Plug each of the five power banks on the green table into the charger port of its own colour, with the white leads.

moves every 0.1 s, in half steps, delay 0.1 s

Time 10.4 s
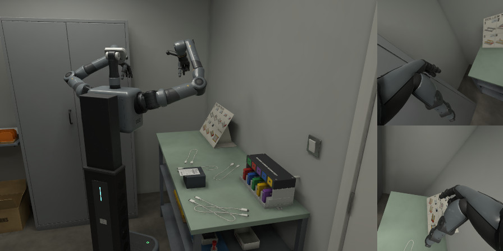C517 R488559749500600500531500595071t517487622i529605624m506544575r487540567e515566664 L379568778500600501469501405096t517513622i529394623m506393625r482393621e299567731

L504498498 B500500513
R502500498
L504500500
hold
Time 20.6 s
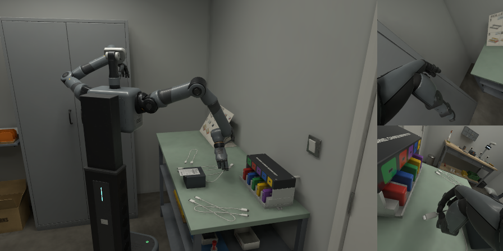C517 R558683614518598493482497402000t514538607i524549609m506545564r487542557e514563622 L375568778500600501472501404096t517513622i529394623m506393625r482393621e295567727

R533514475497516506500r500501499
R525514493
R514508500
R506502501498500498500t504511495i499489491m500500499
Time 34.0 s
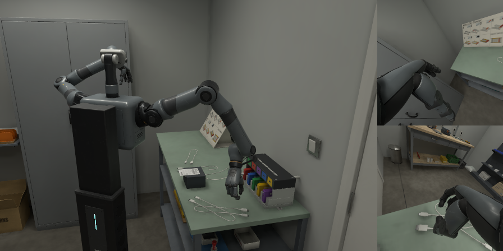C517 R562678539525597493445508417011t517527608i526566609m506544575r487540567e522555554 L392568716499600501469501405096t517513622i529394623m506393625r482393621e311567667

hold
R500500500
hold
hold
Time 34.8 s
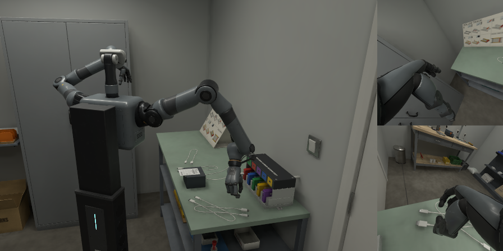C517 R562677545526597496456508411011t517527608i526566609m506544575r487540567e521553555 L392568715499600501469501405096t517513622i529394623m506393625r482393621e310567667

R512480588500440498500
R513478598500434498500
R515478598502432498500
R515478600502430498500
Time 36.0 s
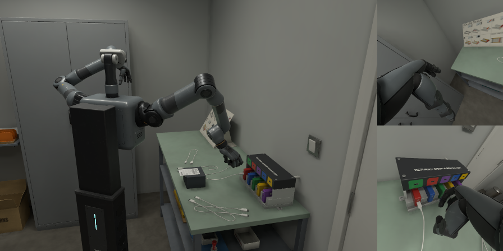C517 R561668607503596529587512453011t517527608i526566609m506544575r487540567e519549557 L392568716499600501469501405096t517513622i529394623m506393625r482393621e310567667

R444512586502432500500
R432520583502432500500
R423526578502434502500
R414530571502436502500
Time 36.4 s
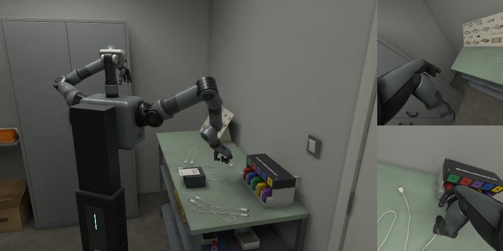C517 R546672625487595528599513502011t517527608i526566609m506544575r487540567e522554558 L392568716500600501469501405096t517513622i529394623m506393625r482393621e310567667

R410532567502438502500
R408532566502440502500
R408532566502440502500
R406532568500440502500
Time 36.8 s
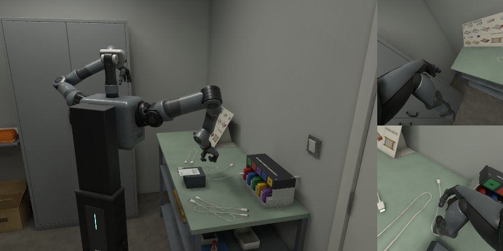C517 R525679639474595520588514546011t517527608i526566609m506544575r487540567e528565560 L392568716500600501469501405096t517513622i529394623m506393625r482393621e310567667

R408532568500440502500
R413532563500442502500e521572528
R417530559500446502500
R430528551500456502500
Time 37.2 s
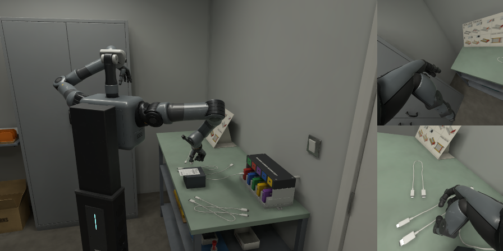C517 R505686653468594506560515579011t517527608i526566609m506544575r487540567e532581566 L392568716499600501469501405096t517513622i529394623m506393625r482393621e310567667

R446530536500466502500
R470530521502478502500
R487526509
R498516502500498500500
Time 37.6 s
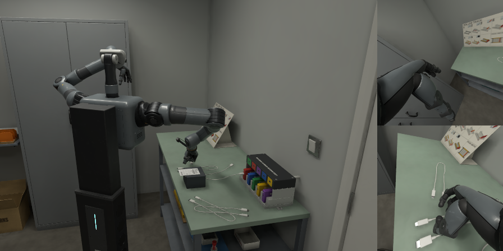C517 R497692658466594501545516588011t517527608i526566609m506544575r487540567e533591571 L392568716500600501469501405096t517513622i529394623m506393625r482393621e310567667

R500506500
hold
hold
hold
R492510495
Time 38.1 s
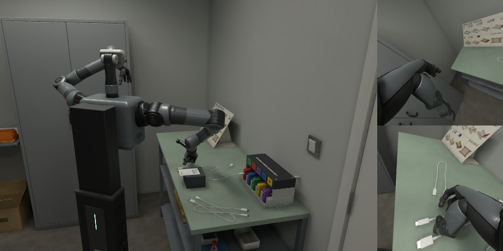C517 R497693658466594500545516588011t517527608i526566609m506544575r487540567e533591571 L392568716500600501469501405096t517513622i529394623m506393625r482393621e310567667

R483522492500498500500
R483528492500496500500
R490526497
R496524500
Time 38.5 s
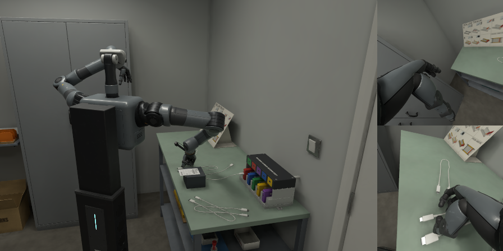C517 R494698657466594500543516589011t517527608i526566609m506544575r487540567e533596572 L392568716500600501469501405096t517513622i529394623m506393625r482393621e310567667

R498520498
hold
R500504498
Ri500500501
hold
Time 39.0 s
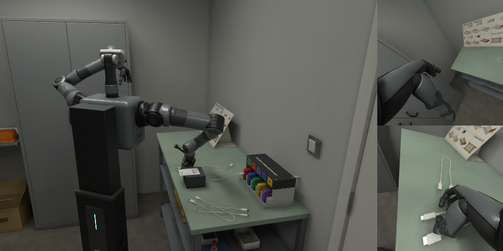C517 R494700657466594500543515589011t517527608i526565608m506544575r487540567e533598572 L392568716500600501469501405096t517513622i529394623m506393625r482393621e310567667

Rt500503500i500499501
Rt500505500i500496501
hold
Ri500496501
Rt500502500i500496500
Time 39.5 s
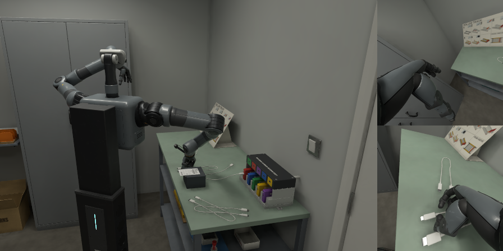C517 R494700657466594500543515589005t517531608i525561609m506544575r487540567e533598572 L392568716500600501469501405096t517513622i529394623m506393625r482393621e310567667

Ri500495500
Rt500502500i500495500
Rt500503500i500496501
Rt500504500i500496501
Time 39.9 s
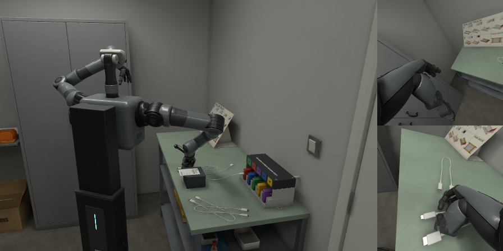C517 R494701657466594500543516589000t518534608i525556608m506544575r487540567e533598572 L392568716500600501469501405096t517513622i529394623m506393625r482393621e310567667

Rt500504500i500496501
Rt500504500i500496500
Rt500504500i500495500
Rt500504500i500495499
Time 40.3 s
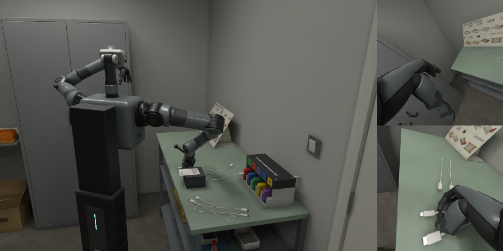C517 R494700657466594500543516589000t517537608i524552609m506544575r487540567e533598572 L392568716500600501469501405096t517513622i529394623m506393625r482393621e310567667

Rt500502498i500497498
R500502498t501505498i500495497m500500499r500500498
R500494498m500500498
R500482498m500500497r500500497
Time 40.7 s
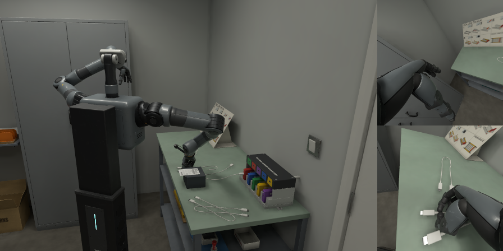C517 R494700656466594500543516589000t517537608i524551609m506544574r487541565e533597572 L392568716499600501469501405096t517513622i529394623m506393625r482393621e310567667

R500466500
R500456500m500500497r500500498
R500454500t500505497r500501498
R498460500m500500498
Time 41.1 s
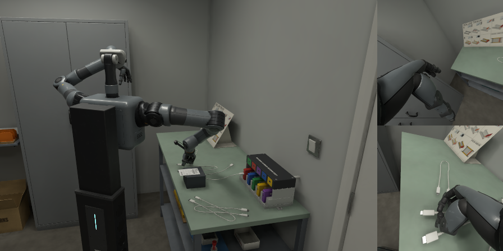C517 R494692656466594500544516589000t517537608i524551610m506544570r487541563e533591570 L392568716500600501469501405096t517513622i529394623m506393625r482393621e310567667

R500476500r500500498
R500492500m500500499r500500499
hold
R500500500
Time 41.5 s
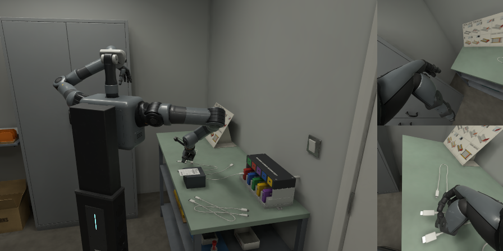C517 R494689656466594500543516589000t517537608i524551610m506544569r487541561e533589570 L392568716499600501469501405096t517513622i529394623m506393625r482393621e310567667

hold
hold
R509494489500510500500
R521486476500524500500
R530478463500538500500
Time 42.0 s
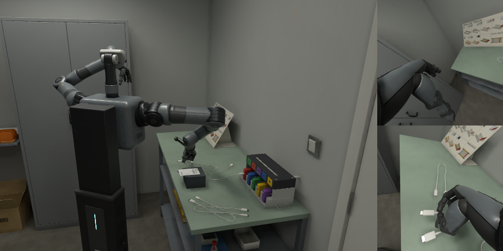C517 R496687654466594503551516585000t517537608i524551610m506544569r487541561e533586568 L392568716499600501469501405096t517513622i529394623m506393625r482393621e310567667

R537474454500546500500
R542472448500550500500
R542472448500552500500
R542472450498552500500
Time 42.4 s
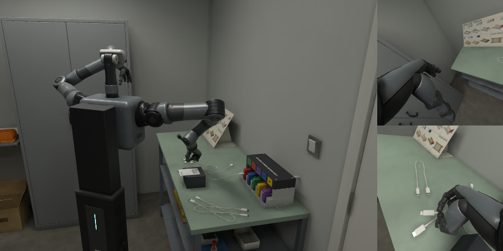C517 R505681644469594515577516561000t517537608i524551610m506544569r487541561e531574562 L392568716500600501469501405096t517513622i529394623m506393625r482393621e310567667

R544472450498554500500m500500501r500500501
R542472448500554500500
R542474448500552502500
R542476448500552502500m500500501r500500501
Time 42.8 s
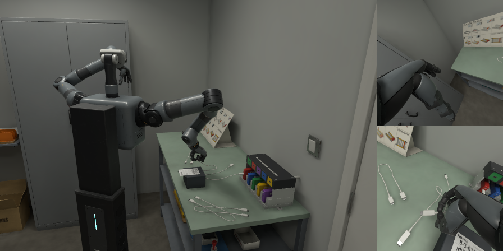C517 R515675634477594525595517527000t517537608i524551610m506544570r487541562e527562559 L392568716499600501469501405096t517513622i529394623m506393625r482393621e310567667

R542480450498554500500
R540484450498552500500
R540486450500552502500
R540490450500552502500
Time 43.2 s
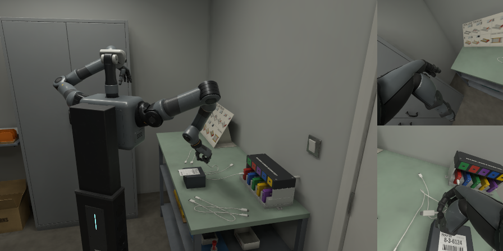C517 R523672624486594531598517493000t517537608i524551610m506544570r487541563e524556558 L392568716499600501469501405096t517513622i529394623m506393625r482393621e310567667

R542492450498552500500m500500499r500500499
R542496450498552500500
R541500452500552500500
R539504452500552502500m500500499r500500499
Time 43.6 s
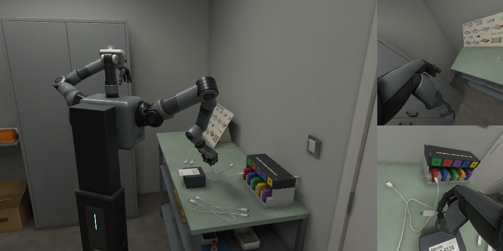C517 R534671613501594534585517451000t517537608i524551610m506544570r487541562e521551558 L392568716500600501469501405096t517513622i529394623m506393625r482393621e310567667

R539506452500552502500
R541510452500552500500
R541514452500552500500
R539518452500552502500
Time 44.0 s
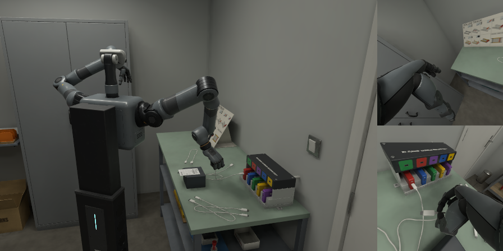C517 R543673602513594532560518422000t517537608i524551610m506544569r487541561e521552558 L392568716500600501469501405096t517513622i529394623m506393625r482393621e310567667

R539518454500552502500
R541520452500554500500m500500501r500500501
R541520454500552500500
R541520454500552500500
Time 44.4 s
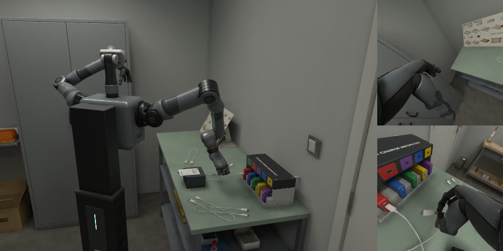C517 R553677592524594525524519405000t517537608i524551610m506544569r487541562e523556558 L392568716500600501469501405096t517513622i529394623m506393625r482393621e310567667

R541520454500552500500m500500501
R541520456500548500500t501506497i500494496
R538520462500544502500t501507497
R541524472502536500500i500493496m500500499
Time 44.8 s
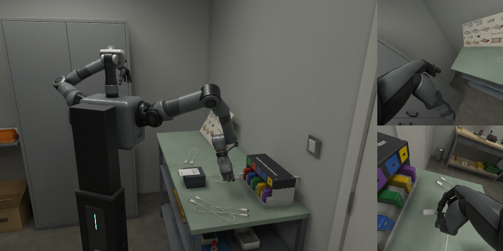C517 R562681582531594514488519402000t517537608i524551609m506544570r487541562e526562558 L392568716500600501469501405096t517513622i529394623m506393625r482393621e310567667

R542526481502526500500t501508496i499493495r500500499
R535522492500514500500t501509496i499492495m500500498
R524516499t501509495
R512510501t501510495i499491494r500500499
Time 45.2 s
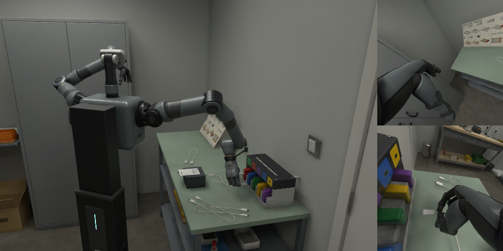C517 R570686580532594511476519405000t517537608i524551609m506544569r487541561e528568558 L392568716500600501469501405096t517513622i529394623m506393625r482393621e310567667

R504502500500500498500m500501498r500501498
Rt501507497i500493496m500500497r500501497
Rt501505497i500495497m500500498
Rr500499500
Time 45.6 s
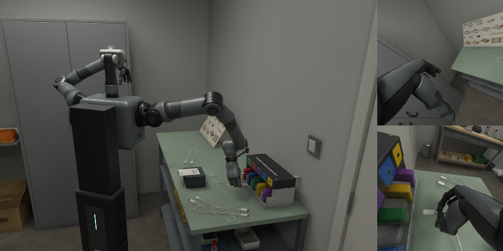C517 R570687580533594511476519405000t517537608i524551610m506544566r487542558e528569558 L392568716500600501469501405096t517513622i529394623m506393625r482393621e310567667

Rt501506497m500500501
R502500502i500494496r500500501
R508502505498494498500t501507497i500493496m500501500r500501500
R515504508495490493500t501508496m500501498r500501499
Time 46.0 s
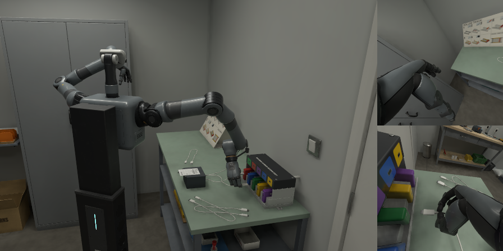C517 R571687580533594511478519404000t517537608i524551609m506544567r487542559e529569558 L392568716500600501469501405096t517513622i529394623m506393625r482393621e310567667

R521504508495488491500i499492495r500501498
R523504511495490491500m500500498
R519502508
R516500504m500500499r500500499
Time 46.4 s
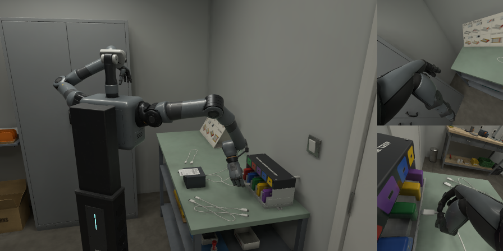C517 R575688582537592510485517403000t517537608i524551609m506545564r486543557e529572559 L392568716500600501469501405096t517513622i529394623m506393625r482393621e310567667

R514500502
R512500503
R514498504
R515500506t501506497i500495496
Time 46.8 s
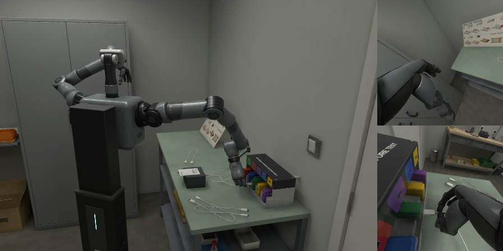C517 R578688583537592510485516403000t516537608i524551609m506545564r486543557e530574559 L391568716500600501469501405096t517513622i529394623m506393625r482393621e310567667

Rt502505498i500495497m500500502r500499502
Rm500499503r500499503
Rt503506498i500494497m500499503r500499503
Rt503506497i499493496m500500502
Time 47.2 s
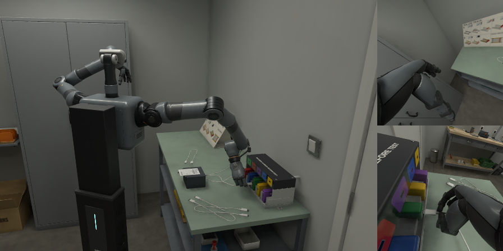C517 R578688583537592510485516403000t515538607i524551609m506544566r487542559e530575559 L391568716500600501469501405096t517513622i529394623m506393625r482393621e310567667

R510498501t503507497m500500502r500500501
R514498504i499492495
R518498504t504508496
R521500506i499491494
